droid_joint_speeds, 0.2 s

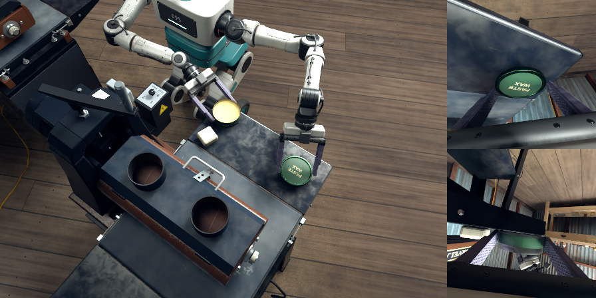R joints 91 -12 -93 91 -146 29 -118, 349 380 844, 20 93 -31, -98 21 0, 105. L joints 49 105 -37 79 90 -67 11, 412 741 867, 53 31 -79, -51 86 0, 114. Torso joints 113. Camera 919 786 1914, -36 -26 -90, -58 81 0

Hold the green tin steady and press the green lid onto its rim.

[0.00, 0.00, 0.00, 0.00, 0.00, 0.00, 0.00, 0.25, -0.01, -0.02, 0.09, -0.03, -0.02, -0.07, -0.02, 0.19, 0.000]
